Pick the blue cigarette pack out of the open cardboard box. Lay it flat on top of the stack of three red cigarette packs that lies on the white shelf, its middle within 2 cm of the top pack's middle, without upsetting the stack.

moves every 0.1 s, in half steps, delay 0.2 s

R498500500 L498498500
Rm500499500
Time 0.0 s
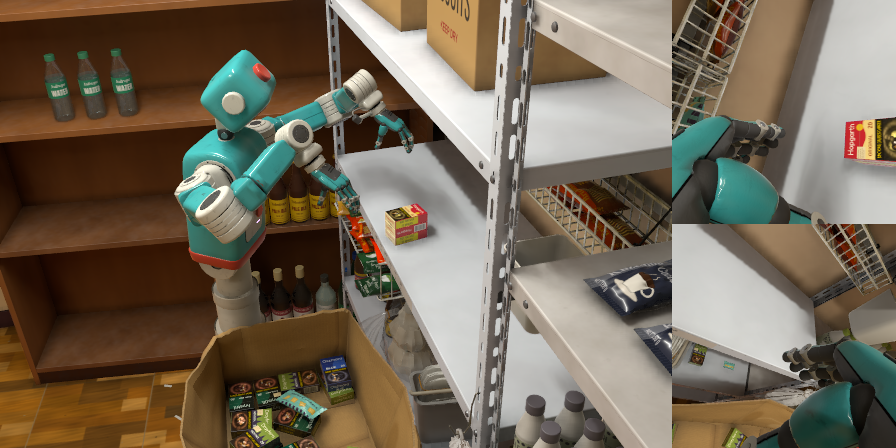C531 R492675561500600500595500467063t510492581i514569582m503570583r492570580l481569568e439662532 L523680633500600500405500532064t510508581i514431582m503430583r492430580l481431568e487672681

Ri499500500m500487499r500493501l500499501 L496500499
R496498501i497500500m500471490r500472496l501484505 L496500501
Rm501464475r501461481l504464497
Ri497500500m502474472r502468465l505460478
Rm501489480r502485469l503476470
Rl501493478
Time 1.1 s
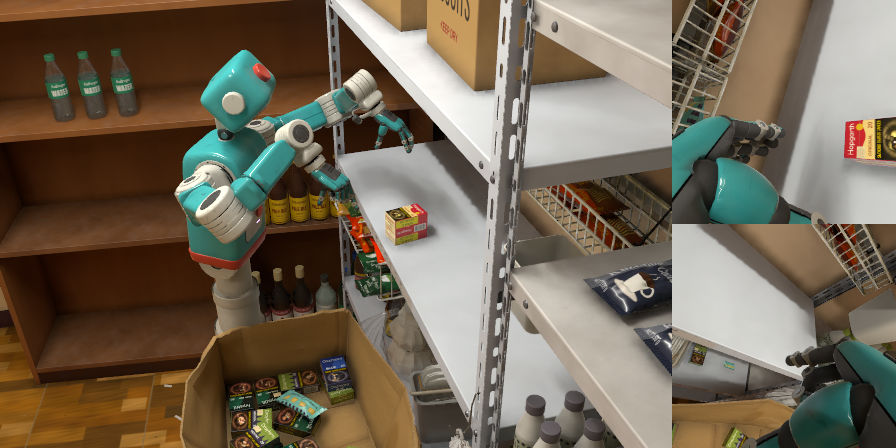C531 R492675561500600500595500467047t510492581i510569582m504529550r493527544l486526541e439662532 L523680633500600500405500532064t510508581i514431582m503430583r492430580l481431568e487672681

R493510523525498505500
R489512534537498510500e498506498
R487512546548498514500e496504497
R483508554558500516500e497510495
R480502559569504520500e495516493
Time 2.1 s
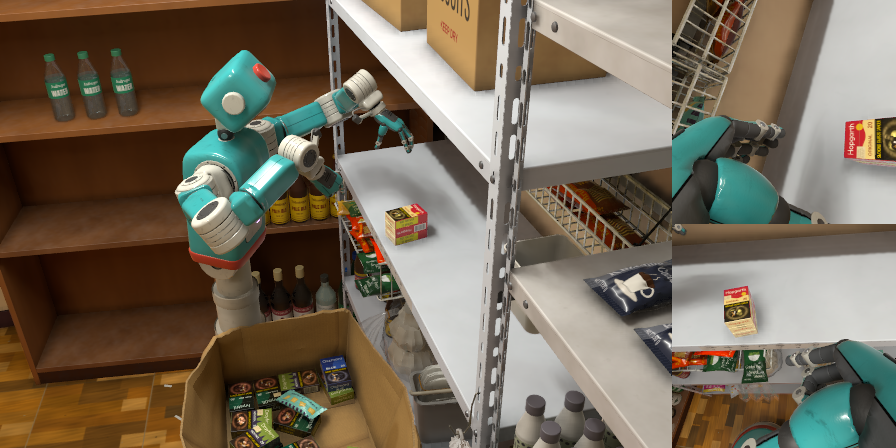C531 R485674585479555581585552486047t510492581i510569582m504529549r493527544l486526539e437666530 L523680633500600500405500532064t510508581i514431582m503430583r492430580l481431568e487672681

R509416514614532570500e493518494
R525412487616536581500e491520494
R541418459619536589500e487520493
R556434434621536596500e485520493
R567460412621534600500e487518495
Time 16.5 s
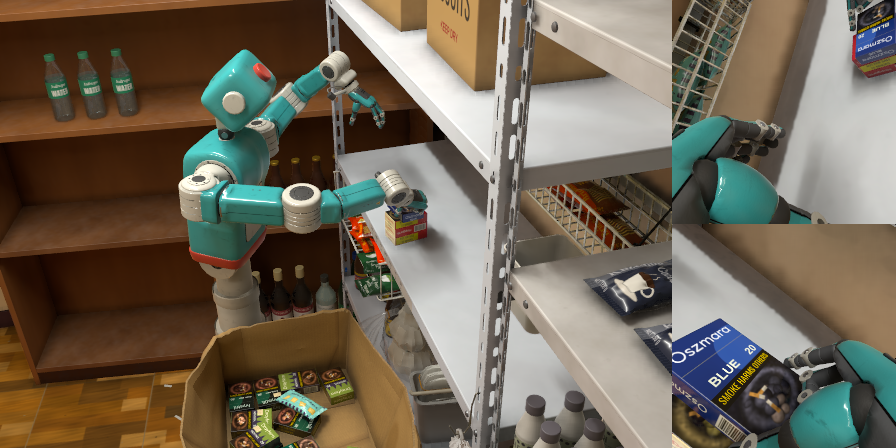C531 R532710615486589544590493542043t510494582i510567583m504529544r494528538l486527535e471681570 L509680672500600500405500532064t510508581i514431582m503430583r492430580l481431568e457675704

R475430493
R462430488t500499500m500499502l500500501
R450442486r500500501l500500501
R448456483m500500501e479468453
R456472487r500500501l500500501e481474463
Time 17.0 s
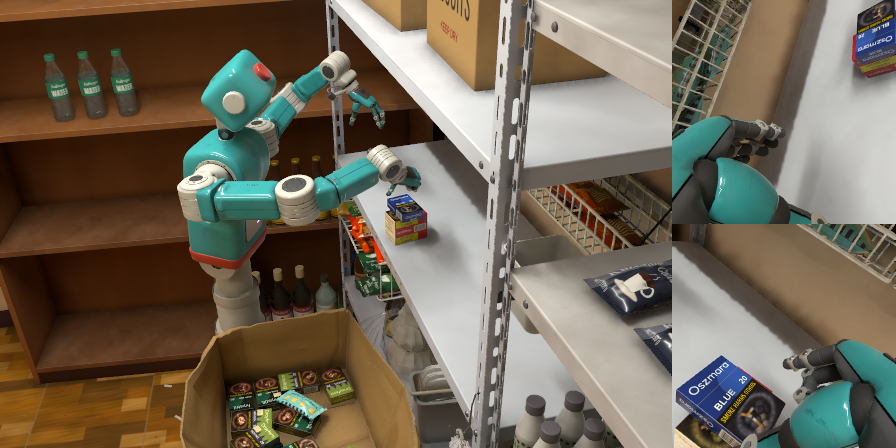C531 R525693613486589544590493542044t510493582i510566583m504529549r494528542l486526538e469672561 L509680672500600500405500532064t510508581i514431582m503430583r492430580l481431568e457675704

R467484491e486486477
R481492494e498502491
Rr500499501e502504500
hold
hold
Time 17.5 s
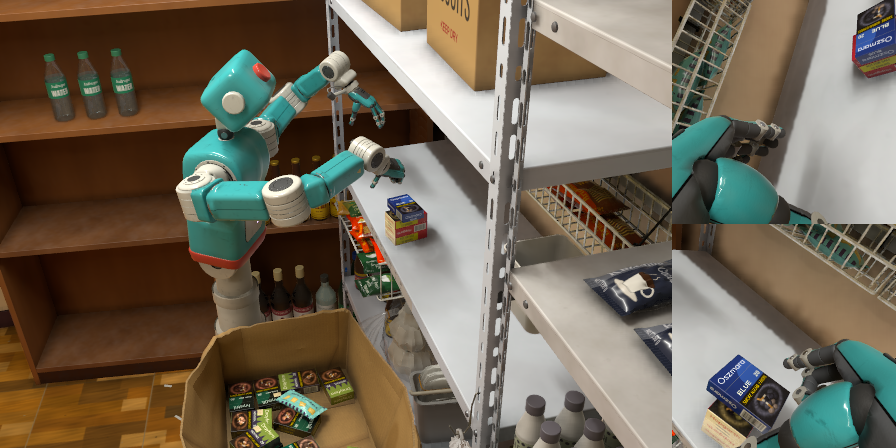C531 R519689610486589544590493542044t510493582i510566583m504529549r494527543l486526539e466669555 L509680672500600500405500532064t510508581i514431582m503430583r492430580l481431568e457675704

hold
hold
R496498499
R498498500
hold
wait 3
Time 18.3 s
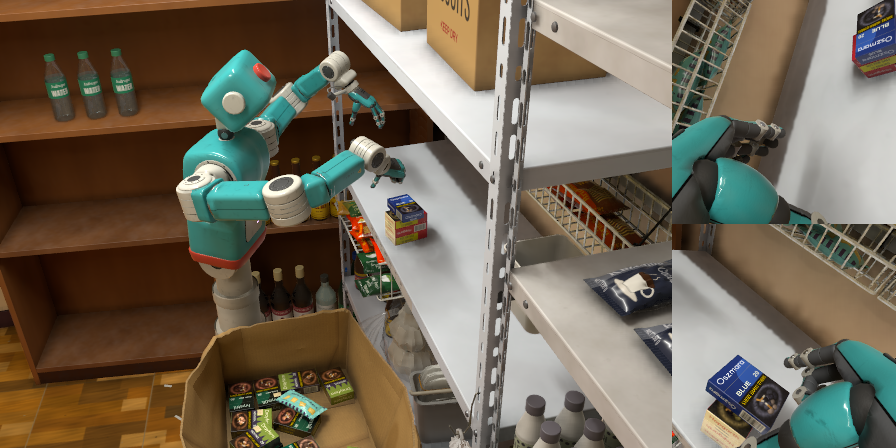C531 R519689611486589544590493542045t510493582i510567583m504529549r494527543l486526539e466669555 L509680672500600500405500532064t510508581i514431582m503430583r492430580l481431568e457675704

hold
hold
hold
hold
hold
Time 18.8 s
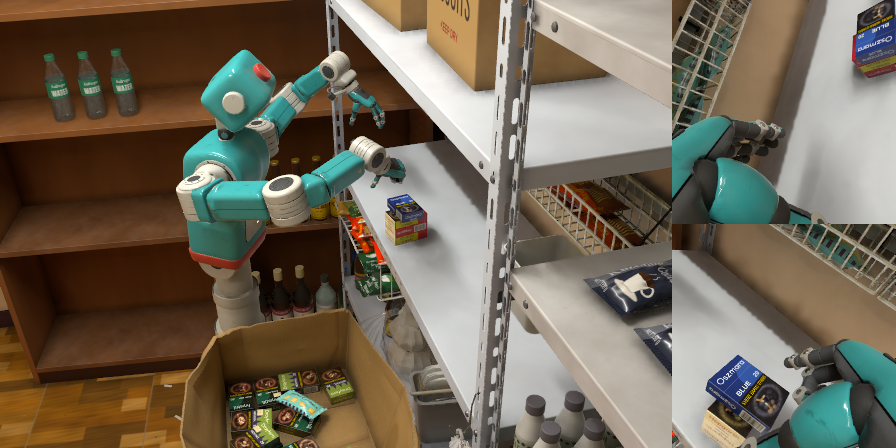C531 R519689611486589544590493542045t510493582i510567582m504529549r494527543l486526539e466669555 L509680672500600500405500532064t510508581i514431582m503430583r492430580l481431568e457675704

hold
hold
hold
hold
hold
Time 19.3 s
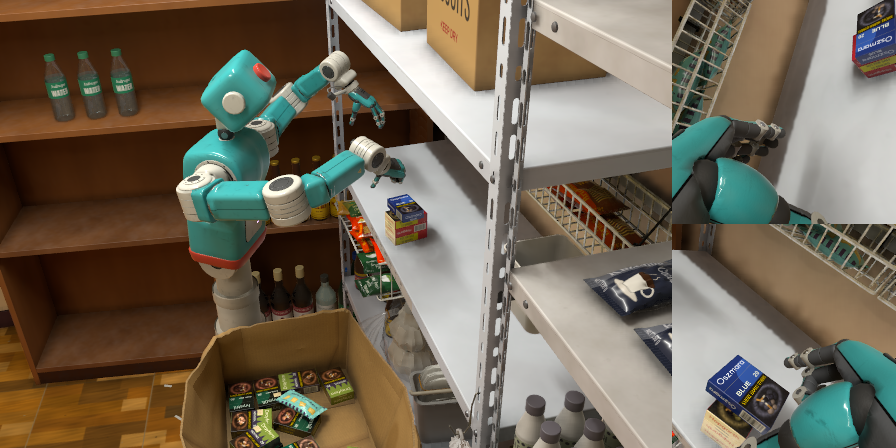C531 R519689611486589544590493542045t510493582i510567582m504529549r494527543l486526539e466669555 L509680672500600500405500532064t510508581i514431582m503430583r492430580l481431568e457675704

done
